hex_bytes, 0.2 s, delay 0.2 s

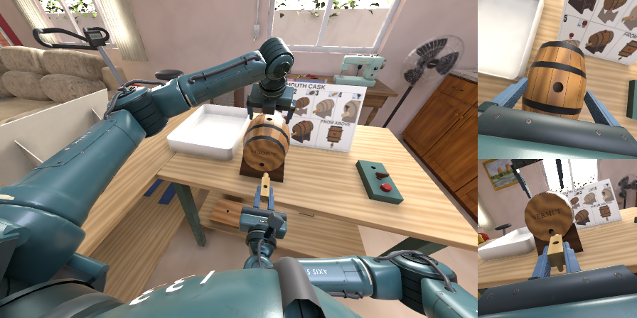R 76 380 293, 18 -1 98, 98 2 -18, 23. L 101 242 493, 12 87 48, 97 1 -25, 110. Base. Camera 485, 0 65 76, 100 0 0

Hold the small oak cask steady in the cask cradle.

8097CD8417E77FB7F9FF2800800800800800800000800800800
